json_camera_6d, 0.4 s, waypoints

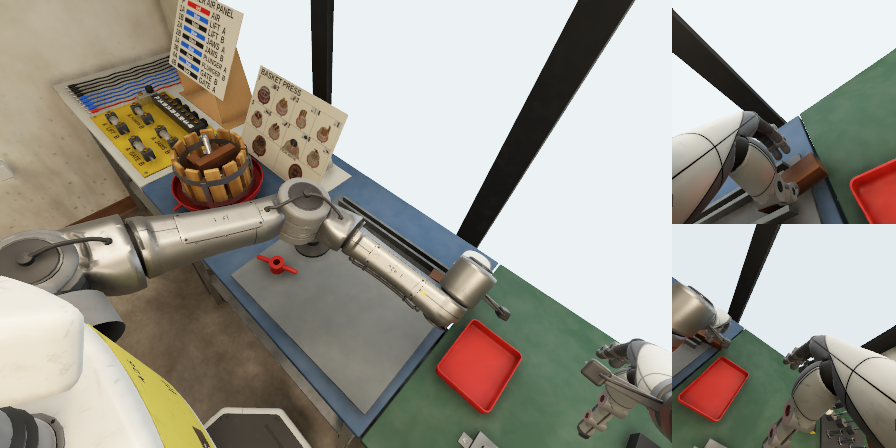R 362 228 447, -3 64 77, 71 -52 47, 104, tips 9 -10 133, 25 112 135, 7 113 135, -11 113 131. L 323 152 811, -1 54 84, -62 66 -43, 43, tips 14 -21 134, 25 -80 135, 6 -80 135, -11 -43 71. Base. Camera 782, 3 -64 -77
{"right": {"position": [0.362, 0.228, 0.447], "rotation": [-0.700, -0.564, 0.439, 0.714, -0.522, 0.467], "gripper": 0.104, "thumb": [0.009, -0.010, 0.133], "index": [0.025, 0.112, 0.135], "middle": [0.007, 0.113, 0.135], "ring": [-0.011, 0.113, 0.131]}, "left": {"position": [0.323, 0.152, 0.811], "rotation": [0.788, 0.521, -0.327, -0.615, 0.658, -0.435], "gripper": 0.043, "thumb": [0.014, -0.021, 0.134], "index": [0.025, -0.080, 0.135], "middle": [0.006, -0.080, 0.135], "ring": [-0.011, -0.043, 0.071]}, "base": [0.000, 0.000, 0.000]}

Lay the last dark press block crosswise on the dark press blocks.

{"right": {"position": [0.362, 0.228, 0.447], "rotation": [-0.699, -0.564, 0.438, 0.714, -0.522, 0.467], "gripper": 0.104, "thumb": [0.009, -0.010, 0.133], "index": [0.025, 0.112, 0.135], "middle": [0.007, 0.113, 0.135], "ring": [-0.011, 0.113, 0.131]}, "left": {"position": [0.321, 0.171, 0.835], "rotation": [0.788, 0.523, -0.325, -0.615, 0.656, -0.437], "gripper": 0.028, "thumb": [0.015, -0.029, 0.134], "index": [0.025, -0.073, 0.135], "middle": [0.006, -0.071, 0.135], "ring": [-0.011, -0.043, 0.071]}, "base": [0.000, 0.000, 0.000]}
